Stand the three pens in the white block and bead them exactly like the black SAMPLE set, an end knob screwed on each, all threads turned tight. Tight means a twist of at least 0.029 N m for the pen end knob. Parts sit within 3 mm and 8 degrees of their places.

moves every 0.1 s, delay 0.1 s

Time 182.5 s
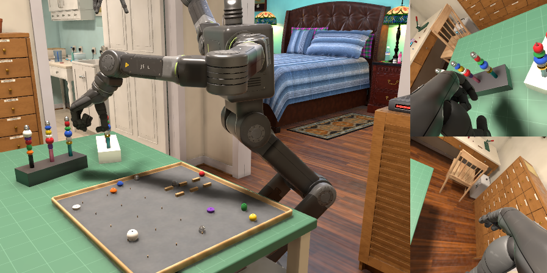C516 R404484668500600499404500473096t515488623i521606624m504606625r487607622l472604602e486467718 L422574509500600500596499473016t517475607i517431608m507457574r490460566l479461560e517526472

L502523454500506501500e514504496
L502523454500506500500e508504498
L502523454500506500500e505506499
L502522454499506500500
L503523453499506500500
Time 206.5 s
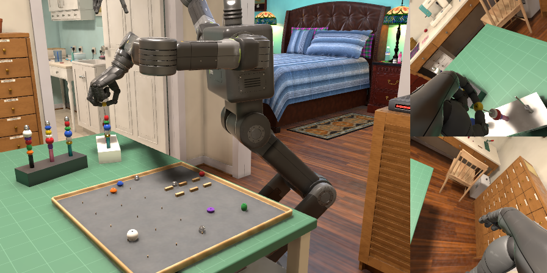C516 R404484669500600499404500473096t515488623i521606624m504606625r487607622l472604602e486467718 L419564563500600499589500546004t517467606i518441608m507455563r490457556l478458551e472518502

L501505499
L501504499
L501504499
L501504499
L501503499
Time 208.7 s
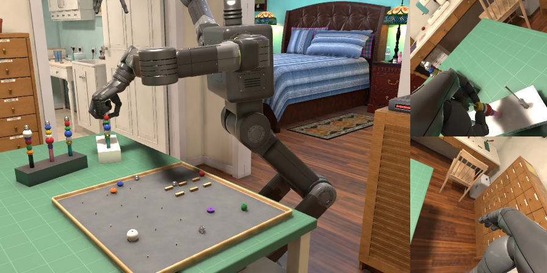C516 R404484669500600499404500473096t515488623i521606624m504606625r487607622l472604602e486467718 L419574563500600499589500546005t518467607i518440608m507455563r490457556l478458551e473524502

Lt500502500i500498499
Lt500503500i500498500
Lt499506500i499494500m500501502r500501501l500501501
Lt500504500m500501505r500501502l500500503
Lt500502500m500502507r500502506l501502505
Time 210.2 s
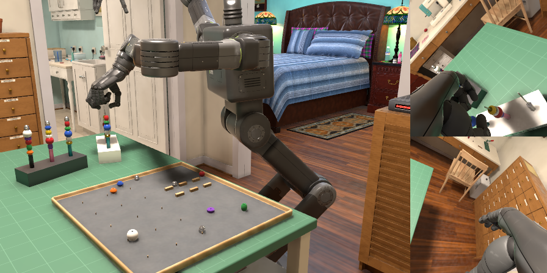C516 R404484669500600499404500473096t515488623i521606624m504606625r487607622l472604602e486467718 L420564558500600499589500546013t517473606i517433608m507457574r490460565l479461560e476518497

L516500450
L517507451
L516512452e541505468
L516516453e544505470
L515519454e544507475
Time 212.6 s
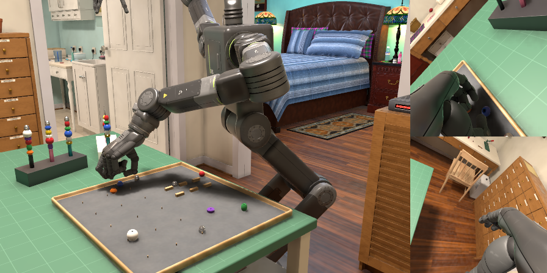C516 R404484668500600499404499473096t515488623i521606624m504606625r487607622l472604602e486467718 L444597491500600499589500546013t517473606i517433608m507457574r490460566l479461560e535527470

hold
L500499500
hold
L500500500
L501505500
L501510500
L501513500
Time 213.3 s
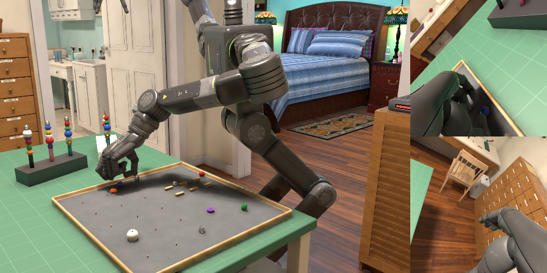C516 R404484668500600499404499473096t515488623i521606624m504606625r487607622l472604602e486467718 L444600491500600499589500546013t517473606i517433608m507457574r490460566l479461560e535528470

L500511500
L500508500
L500505500
hold
Le497497500
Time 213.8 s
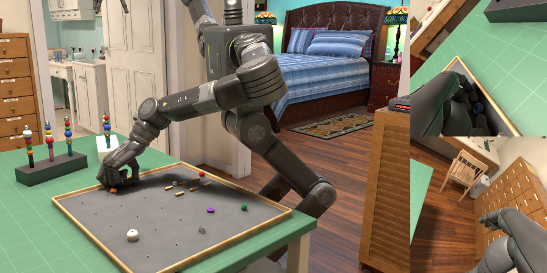C516 R404484668500600499404499473096t515488623i521606624m504606625r487607622l472604602e486467718 L444604491500600499589500546013t517473606i518433607m507457574r490460566l479461560e534529470

hold
hold
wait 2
Lt500497500i500502500
Lt500495500i500505500
hold
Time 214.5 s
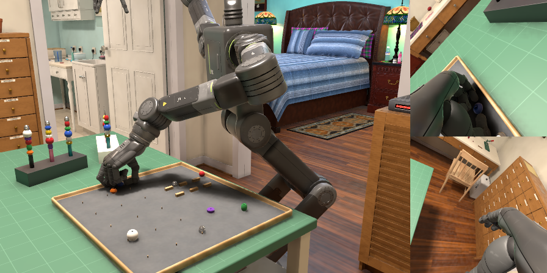C516 R404484668500600499404499473096t515488623i521606624m504606625r487607622l472604602e486467718 L444604491500600499589500546010t517471606i517435607m507457574r490460566l479461560e534528470

Li500504501
Li500504501
Lt500499500i500505500
L500501500t500502499i500501499
Lt500499498i500502498m500500499r500500499l500500499
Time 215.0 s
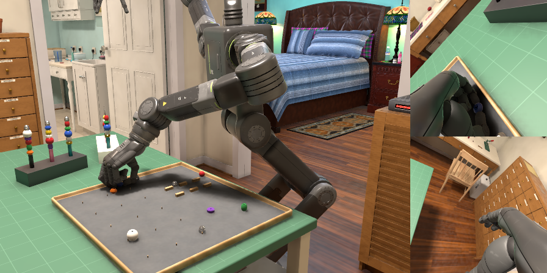C516 R404484668500600499404499473096t515488623i521606624m504606625r487607622l472604602e486467718 L444603491500600499589500546006t517469607i518440608m507457574r490460566l479461560e534528470

Lt501496498i501502498m500500497r500500497l501500497
Lt501496499
Lt501496499i501503499m500500497r500500497l501499497
Li500504500m500500497r500500497l501500497
Lm500500497r500500497l500500498
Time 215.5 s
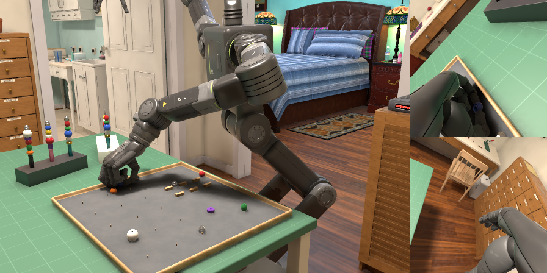C516 R405484668500600499404499473096t515488623i521606624m504606625r487607622l472604602e486467718 L444604491500600499589500546004t518467606i519440607m507457570r490460562l479460556e534528470

L500499500m500500497r500500497l500500498
L500496500m500500497r500500497l500500498
L500491501
L499484503i501505498m500500497r500499498l500499498
L497479509500501500500
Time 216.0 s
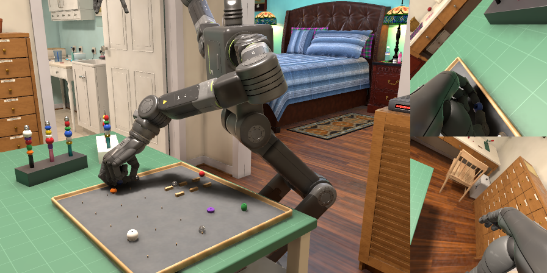C516 R404484668500600499404500473096t515488623i521606624m504606625r487607622l472604602e486467718 L444600492500600499589500546004t518467606i518440608m507457565r491460558l479460553e534528470

L492476523500504500500
L487475538500506499500t500497499m500499499r499499499l500499499
L484472543500508499500
L485470543500509500500
L487469541500510500500m500499499r500498499e471491506
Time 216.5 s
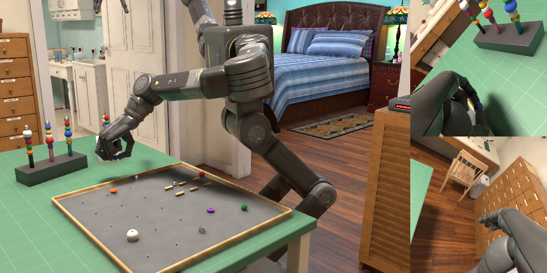C516 R404484668500600499404499473096t515488623i521606624m504606625r487607622l472604602e486467718 L438588507500600499593500537004t518467606i518440608m507456563r490459557l478459551e527527471

L487468541500511500500
L486467540500511500500
L486468540501511500500
L486469542501511500500
L486471543500511500500e466486515
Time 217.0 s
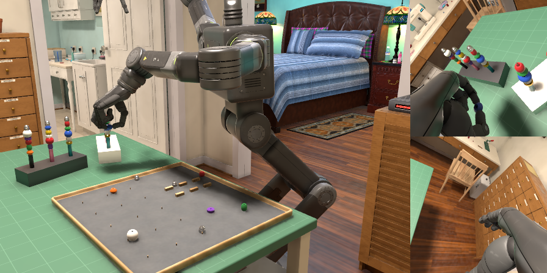C516 R404484668500600499404500473096t515488623i521606624m504606625r487607622l472604602e486467718 L430570531500600500599500516005t518467606i518440608m507455563r490457556l478459551e507521475

L486473544500511500500
L485476544500510500500
L484483547501510500500
L484490547501509500500
L488501539500507500500e472497522
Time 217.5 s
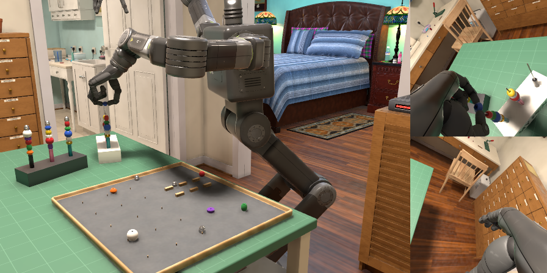C516 R404484669500600499404500473096t515488623i521606624m504606625r487607622l472604602e486467718 L421560555501600500600499497005t518467606i518440608m507455563r490457556l478459551e488517487

L491508528500505501500
L495509516
L499505507
hold
L501500500
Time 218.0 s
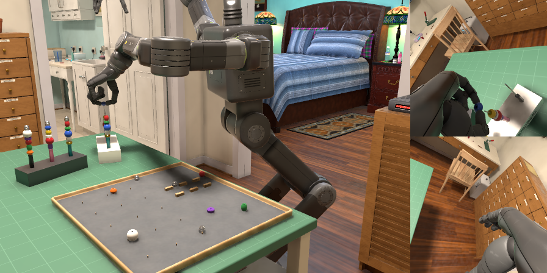C516 R404484668500600499404500473096t515488623i521606624m504606625r487607622l472604602e486467718 L417563563500600500600500493005t518467606i518440608m507455563r490457556l478459551e481517492

hold
hold
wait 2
L502499498
hold
L502499498
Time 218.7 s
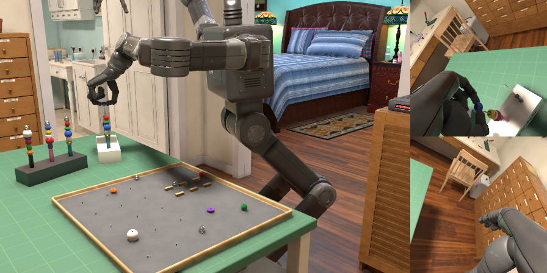C516 R404484669500600499404500473096t515488623i521606624m504606625r487607622l472604602e486467718 L418563563500600500600500493005t518467606i518440608m507455563r490457556l478459551e481517492

hold
hold
hold
L501501500
L501503500
L501504500
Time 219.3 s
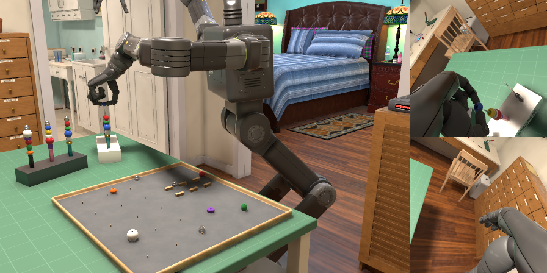C516 R404484669500600499404500473096t515488623i521606624m504606625r487607622l472604602e486467718 L418564563500600500600500493005t518467606i518440608m507455563r490457556l478459551e481518492

L501505499
L501505499
L501504499
L501503499
L501504499
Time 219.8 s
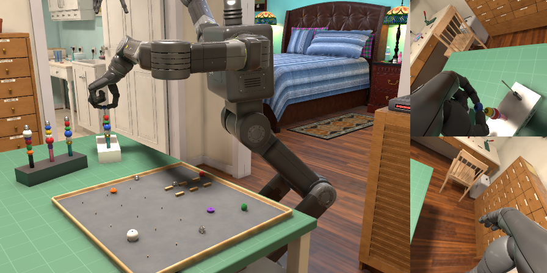C516 R404484669500600499404500473096t515488623i521606624m504606625r487607622l472604602e486467718 L418567563500600500600500493005t518467606i518440608m507455563r490457556l478459551e481519492

L501505499
L501505500
L501505499
L501505499
L501505499
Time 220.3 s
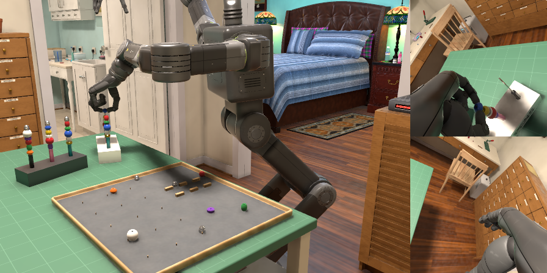C516 R404484669500600499404500473096t515488623i521606624m504606625r487607622l472604602e486467718 L418570563500600500600500493005t518467606i518440608m507455563r490457556l478459551e481521492

L501503499
hold
hold
hold
Lt500499499i501503498
Lt499500500i500501500
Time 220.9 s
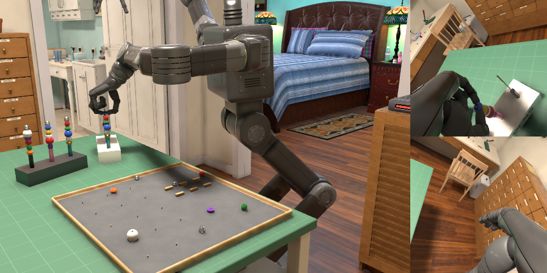C516 R404484669500600499404500473096t515488623i521606624m504606625r487607622l472604602e486467718 L418571563500600500600500493005t518467606i518440608m507455563r490457556l478459551e482522492

Lt500501500i500499500
Lt500502500i499498500
Lt501503500i500498500
Lt500503500i500497500
Lt500504500i500495500m500501504r500501504l500500502
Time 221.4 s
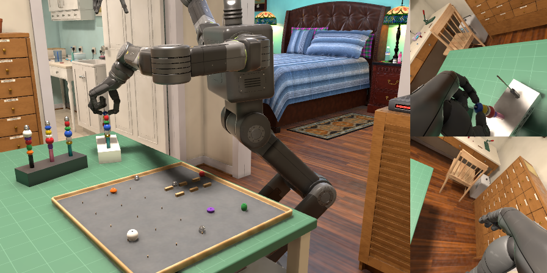C516 R404484669500600499404500473096t515488623i521606624m504606625r487607622l472604602e486467718 L418571563500600500600500493010t518471606i518437608m507455563r490457556l478459551e482522492

Lm500502507l500501503
Lm500501508r500502507l501502506
Lt499500500m500500506
Lm500500505r500499503l500500503
Lr500500502l500500502
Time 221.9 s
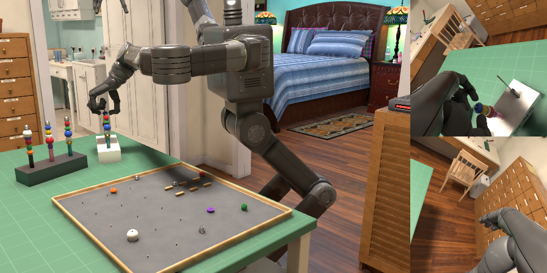C516 R404484669500600499404500473096t515488623i521606624m504606625r487607622l472604602e486467718 L418571563500600500600500493013t517473606i518433608m507456572r490459563l479461557e482522492

L500495500r500500502l500500502
L500487500r500501502
L502481493
L506480482
L510485468e524490479
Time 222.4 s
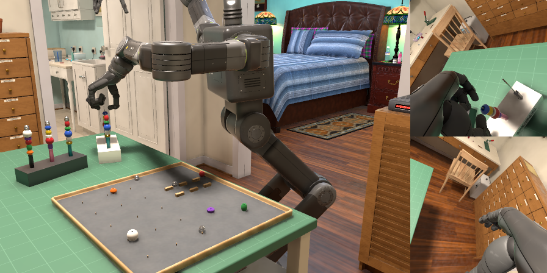C516 R404484669500600499404500473096t515488623i521606624m504606625r487607622l472604602e486467718 L419565560500600499600500493013t517473606i518433608m507457574r490459565l479461559e484519490

L512492455
L514500448
L515507447
L514512447
L514515448
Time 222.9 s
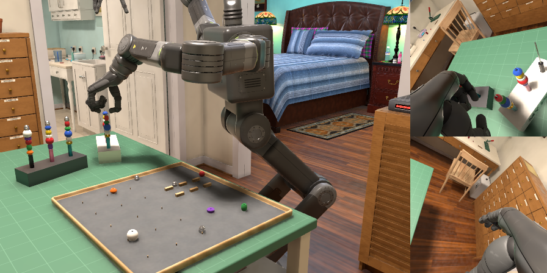C516 R404484668500600499404500473096t515488623i521606624m504606625r487607622l472604602e486467718 L426566535500600500600500493013t517473606i518433608m507457574r490459565l479461559e506520476

L514517449e544504484
L513519450e542502487
L513522451
L513524452
L512525452
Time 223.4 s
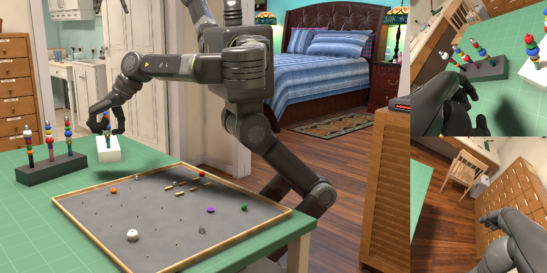C516 R404484668500600499404500473096t515488623i521606624m504606625r487607622l472604602e486467718 L434577509500600500600500493013t517473606i518433608m507457574r490459565l479461559e528523470

L511526454
L512528455
L512530456
L510528461
L508524469
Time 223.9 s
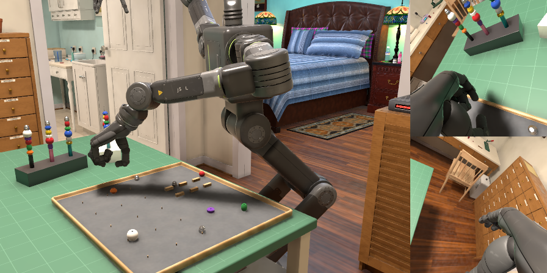C516 R405484668500600499404499473096t515488623i521606624m504606625r487607622l472604602e486467718 L441592486500600500600500493013t517473606i518433608m507457574r490459565l479461559e539525470

L505517479
L503510489
L501504496
hold
hold
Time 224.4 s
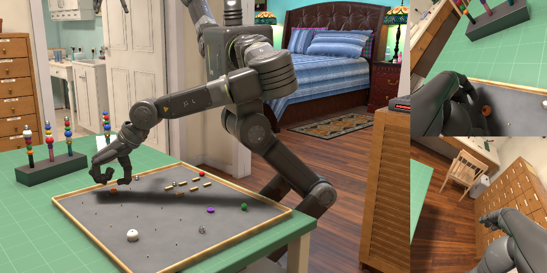C516 R404484668500600499404499473096t515488623i521606624m504606625r487607622l472604602e486467718 L442597479500600500600500493013t517473606i518433608m507457574r490459565l479461559e540526470

hold
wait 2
L499499502
hold
L499499501
hold
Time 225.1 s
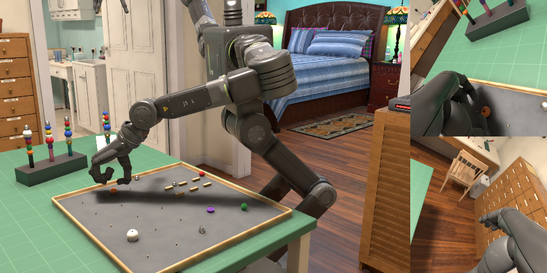C516 R404484668500600499404499473096t515488623i521606624m504606625r487607622l472604602e486467718 L442597480500600500600500493013t517473606i518433608m507457574r490459565l479461559e540526470

hold
L501505500
L501511500
L501513501
L500511500
L500508500
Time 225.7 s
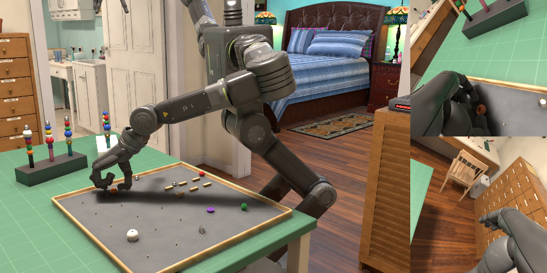C516 R404484668500600499404499473096t515488623i521606624m504606625r487607622l472604602e486467718 L442602480500600500600500493013t517473606i518433608m507457574r490459565l479461559e539527470

L500505500
hold
L500501500i499500500
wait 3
Lt500495500i500505500
hold
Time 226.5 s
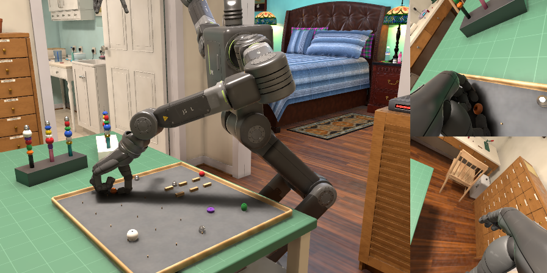C516 R405484668500600499404499473096t515488623i521606624m504606625r487607622l472604602e486467718 L442604480500600500600500493013t517473606i517433607m507457574r490459565l479461559e539528470

hold
Li500504501
Li500504501
Lt500503500i500500501
Lt500500499i500501499m500500499r500500499
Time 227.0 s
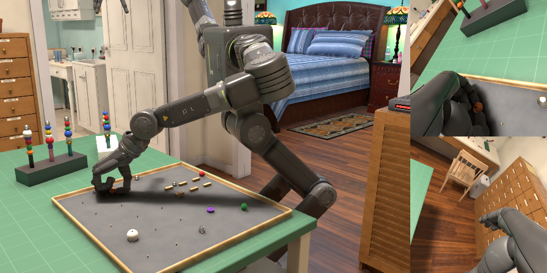C516 R404484668500600499404499473096t515488623i521606624m504606625r487607622l472604602e486467718 L442603480500600500600500493006t517469607i518439608m507457574r490459565l479461559e539528470

Lt501497498i501503498m500500497r500500497l501500497
Lt501495498i501505498
Lm500500497r500500497
Lm500500497r500500497l500500498
Lt500496499m500500497l500500498
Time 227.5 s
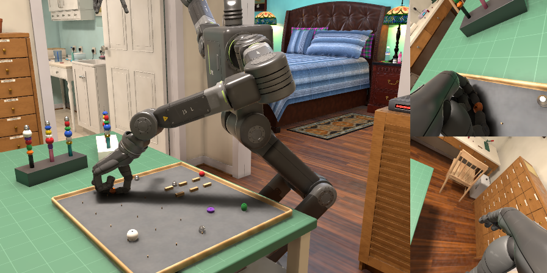C516 R404484668500600499404499473096t515488623i521606624m504606625r487607622l472604602e486467718 L442604480500600500600500493004t518468606i518440607m507457570r490460562l479461556e539528470

Lm500500497r500500497l500499498
L500497500m500500497l501499498
L500493500m500500497r500499497l500499498
L499486502e500494500
L498479505i501505498m500499497l500499498
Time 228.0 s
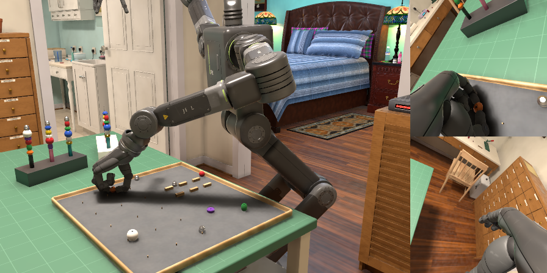C516 R404484668500600499404500473096t515488623i521606624m504606625r487607622l472604602e486467718 L442601480500600500600500493004t518467606i518440607m507456565r490459558l479459553e539527470

L496472515r499499498
L493469529
L489467540
L488468544
L488469544
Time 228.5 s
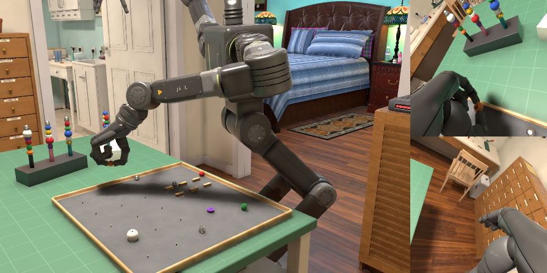C516 R405484668500600499404500473096t515488623i521606624m504606625r487607622l472604602e486467718 L438587493500600500600500493004t518467606i519440607m507455563r490458556l479459551e538524470

L488471544e474493502
L487472546e468492504
L488473546
L488474546500501499500
L488475547
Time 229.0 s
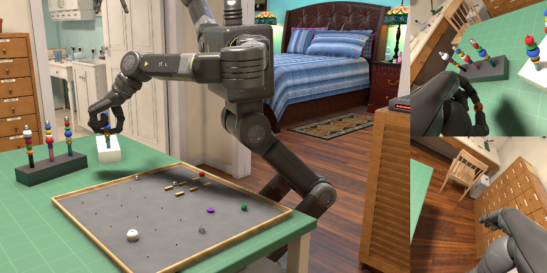C516 R404484668500600499404499473096t515488623i521606624m504606625r487607622l472604602e486467718 L430571519500600499600500493004t518467606i519440607m507455563r490458556l479459551e519521472

L487477548
L487479548
L487481549e457491520
L487482550e456487525
L487486551
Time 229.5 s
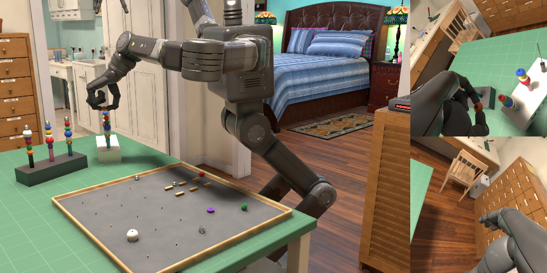C516 R404484668500600499404500473096t515488623i521606624m504606625r487607622l472604602e486467718 L423561545501600499600499493004t518467606i519440607m507455563r490458556l479459551e496517481

L487490552
L487496551
L487501551e462497538
L489507545e469498535
L492511536
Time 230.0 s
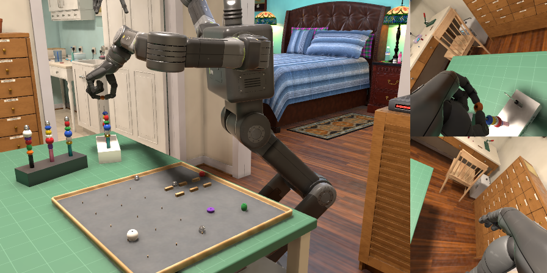C516 R404484669500600499404500473096t515488623i521606624m504606625r487607622l472604602e486467718 L415560571501600499600499492004t518467606i519440607m507455563r490458556l479459551e475514498

L495511523
L498507512
L499502505
L501500501
hold
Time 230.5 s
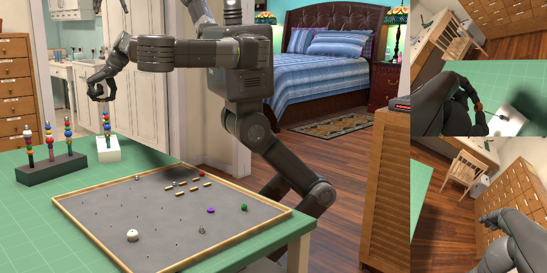C516 R404484668500600499404500473096t515488623i521606624m504606625r487607622l472604602e486467718 L413563578501600499600499492004t518467606i519440607m507455563r490458556l479459551e471516504

L501499499
hold
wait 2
L502499498
hold
hold
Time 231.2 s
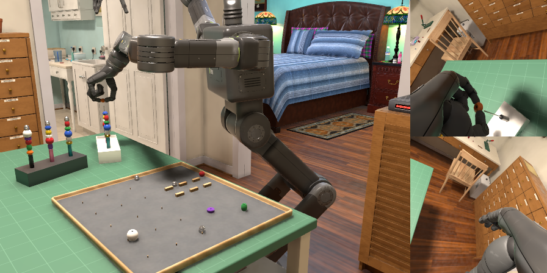C516 R404484669500600499404500473096t515488623i521606624m504606625r487607622l472604602e486467718 L413563578501600499600499492004t518467606i519440607m507455563r490458556l479459551e471516504

L501499499
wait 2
L501501499
L502503499
L502505499
L501505499
L501504499
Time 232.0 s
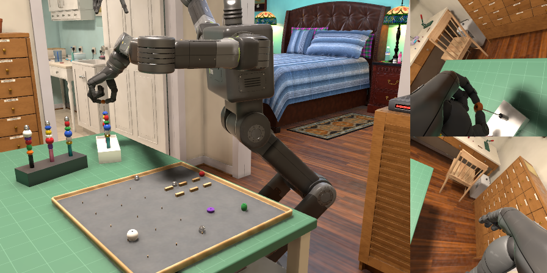C516 R404484669500600499404500473096t515488623i521606624m504606625r487607622l472604602e486467718 L413565578501600499600499492004t518467606i519440607m507455563r490458556l479459551e471517503

L501504499
L501504499
L501503499
L501502499
hold
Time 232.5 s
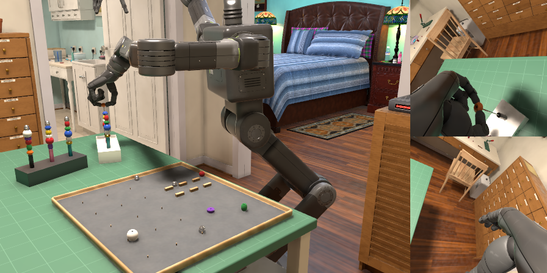C516 R404484669500600499404500473096t515488623i521606624m504606625r487607622l472604602e486467718 L413567578501600500600499492004t518467606i519440607m507455563r490458556l479459551e471519503

hold
hold
L501505500
L501514500
L501524500
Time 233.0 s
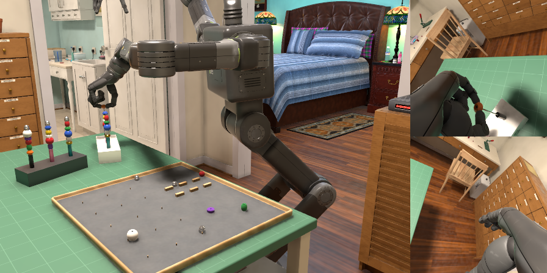C516 R404484669500600499404500473096t515488623i521606624m504606625r487607622l472604602e486467718 L413571578501600499600499492004t518467606i519440607m507455563r490458556l479459551e471520504

L501529500
L501528500e499514502
L501523500e499510502
L501516500
L501508500
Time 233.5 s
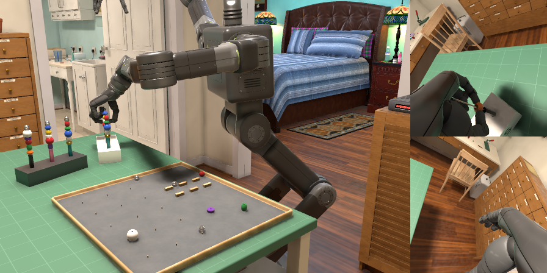C516 R404484669500600499404500473096t515488623i521606624m504606625r487607622l472604602e486467718 L413584578501600499600499492004t518467606i519440607m507455563r490458556l479459551e471527504

L501503499
hold
hold
hold
Lt499498499i500503499
Lt499500500i500501500
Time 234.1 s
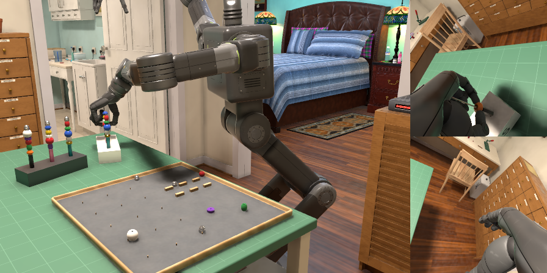C516 R404484669500600499404500473096t515488623i521606624m504606625r487607622l472604602e486467718 L413585578501600499600499492004t518467606i518440608m507455563r490458556l479459551e471528504

Lt500501500i500499500
Lt500502500i500498500
Lt501503500i500498499
Lt500504501i500497500
Lt500504500i500496500m500500501r500500501l500500501
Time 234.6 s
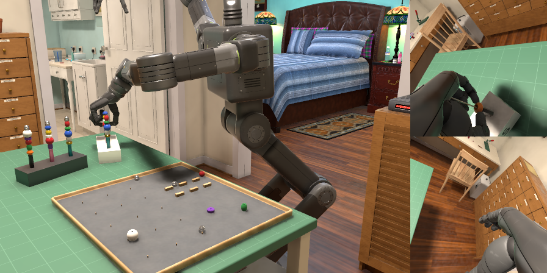C516 R404484669500600499404500473096t515488623i521606624m504606625r487607622l472604602e486467718 L413585578501600499600499492009t518471607i518437607m507455563r490458556l479459551e471528504

Lt500502499m500501505r500500503l500501502
Li499498500m500500506r500501503l501502505
Lm500500506r500501506l500501503
Lm499500506
Lm499501505l500500502
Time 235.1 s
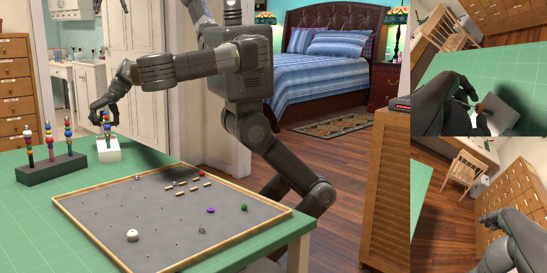C516 R404484669500600499404500473096t515488623i521606624m504606625r487607622l472604602e486467718 L413585578501600499600499492013t518473606i517434608m507456571r490459562l478460555e471528504

L501495500r500500502
L501488500r500500502
L501477500r500500502l500500502
L501467499r500500502
L502458496e501476498
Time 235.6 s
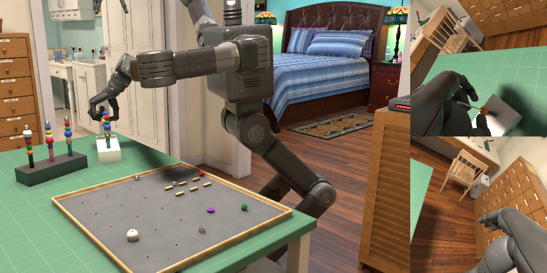C516 R404484669500600499404500473096t515488623i521606624m504606625r487607622l472604602e486467718 L413576578500600500600500492012t518473606i517434608m506457574r490459565l478460558e471524504

L503454491500500498500l501500501e504472494
L505457480500502495500
L508467465500503492500
L512476455501504490500l500501501
L516482450503505489500
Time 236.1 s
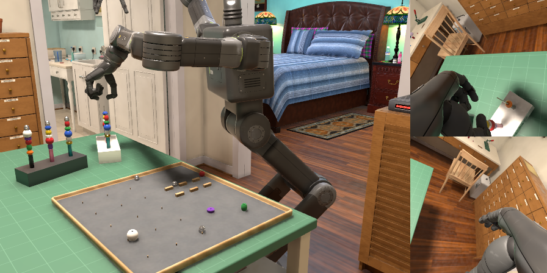C516 R404484669500600499404500473096t515488623i521606624m504606625r487607622l472604602e486467718 L417558565510599500599490489012t518473606i517434608m506457574r490459566l479461559e479514495

L519485451504505489500
L522488452504504490500e534498471
L524490453505503492500e537500472
L526492453506503493500e540505473
L529495453507503494500e543506475
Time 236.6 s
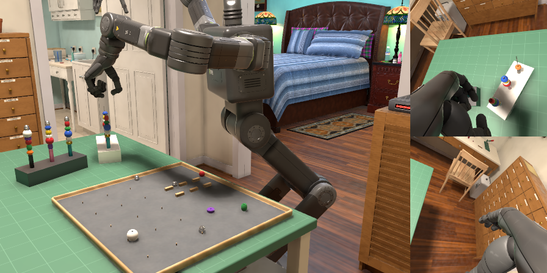C516 R404484669500600499404500473096t515488623i521606624m504606625r487607622l472604602e486467718 L430552541526596508595476480012t518473606i517434608m506457574r490459566l478461560e498514480

L531497454507502495500
L532499456507500497500
L533502457507499498500
L534505457507499499500
L535507458506498501500
